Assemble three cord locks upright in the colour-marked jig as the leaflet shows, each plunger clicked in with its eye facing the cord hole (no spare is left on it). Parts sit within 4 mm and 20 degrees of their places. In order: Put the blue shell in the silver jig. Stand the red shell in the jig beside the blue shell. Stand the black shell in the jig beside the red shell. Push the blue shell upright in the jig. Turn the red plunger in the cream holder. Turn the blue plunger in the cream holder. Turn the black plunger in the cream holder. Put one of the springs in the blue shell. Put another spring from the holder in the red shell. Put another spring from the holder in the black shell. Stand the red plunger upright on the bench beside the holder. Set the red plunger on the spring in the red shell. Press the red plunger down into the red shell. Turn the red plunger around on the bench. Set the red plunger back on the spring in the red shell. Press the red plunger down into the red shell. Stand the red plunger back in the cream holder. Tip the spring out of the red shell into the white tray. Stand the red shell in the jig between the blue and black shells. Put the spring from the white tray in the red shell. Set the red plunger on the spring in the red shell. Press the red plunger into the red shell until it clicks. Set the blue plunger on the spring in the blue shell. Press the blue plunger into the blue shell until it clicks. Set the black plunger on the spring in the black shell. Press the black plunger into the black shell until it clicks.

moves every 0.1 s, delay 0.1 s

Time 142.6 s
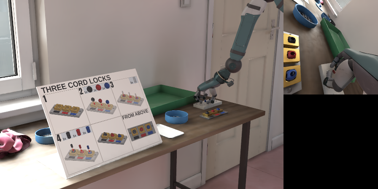C515 R575635699496599515402493517007t517531607i518563608m507543574e636502680

hold
R500501500i501494500
Rt500501500i501494500
R500500500t500501500
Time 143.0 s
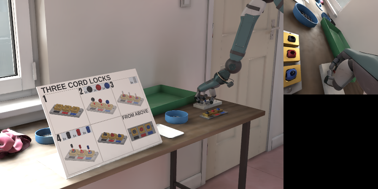C515 R575636699496599515402493517000t517536607i519556609m507543574e636503680

Rt500502500i500497499
Rt500503500i500498499
Rt500500499i500499499
Ri500498499m500500499
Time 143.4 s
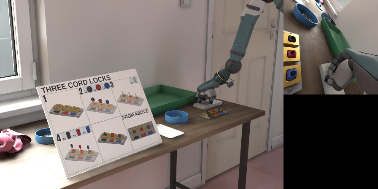C515 R575636699496599515402493517000t517537607i519552608m507543574e636503680

hold
R500499500t500501499m500500498
R500498500
R500497500
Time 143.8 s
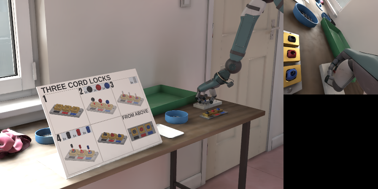C515 R575636699496599515402493517000t517536606i519551608m507543573e636502680

R500495500
R500490495500499500500
R499484488500497500500
R498480471500494500500
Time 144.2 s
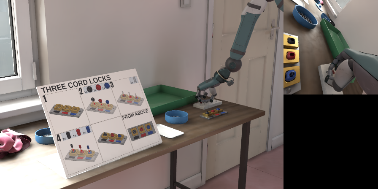C515 R575632698496599515401493515000t517536606i519551608m507543572e638499678

R497479454500490500500
R496489445500488500500
R495502444500488500500
R496513453500490500500
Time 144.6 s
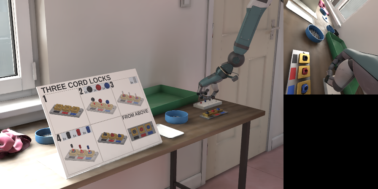C515 R574626679493599514400493501000t517536606i519551608m507543572e639495667

R497518464500492500500
R498517477
R499515489499498500500
R500509496
